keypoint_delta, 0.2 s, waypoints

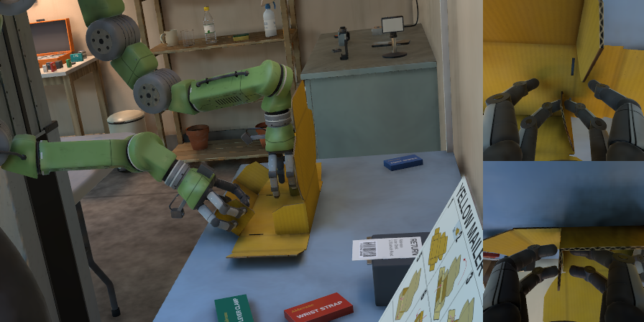R -69 549 1332, 77 63 -14, 18 0 98, 16, tips 18 -16 131, 18 16 130, -18 16 131, -18 -16 131. L 32 561 1526, 1 100 0, 18 0 98, 76, tips 18 46 147, 18 -46 146, -18 -6 144, -18 8 144. Base. Camera 594, -4 30 95, 99 13 0

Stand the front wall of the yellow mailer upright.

R500500500502501510499501492t500505500i500496500m500496500r500504500 L500503500500500505498500496t500500500i500500500m500516492r500483492 B500500500
